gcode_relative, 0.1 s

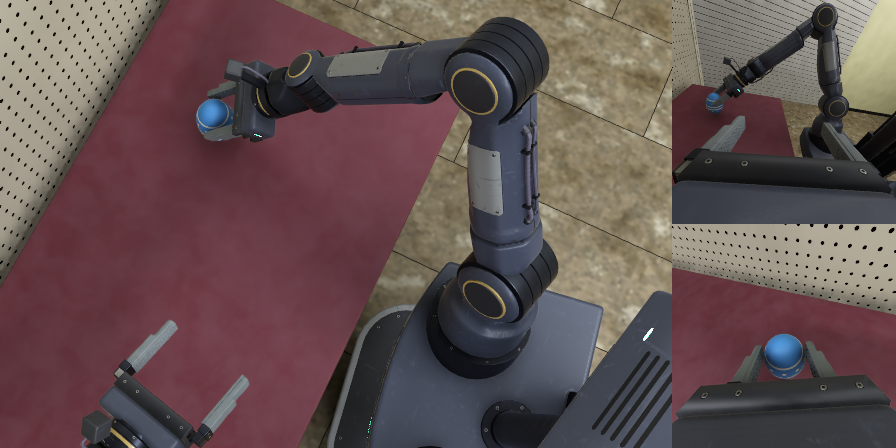R 557 -334 936, 72 19 -66, 25 -97 0, 59. L 415 36 1130, -36 -90 -23, -93 32 18, 110. Camera 237 41 2116, 7 -22 -97, -96 -29 0

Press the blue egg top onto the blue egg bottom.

T1 G91 G1 X-0.1 Y-0.1 Z-4.6 A0.0 B0.0 C0.0 S49.2
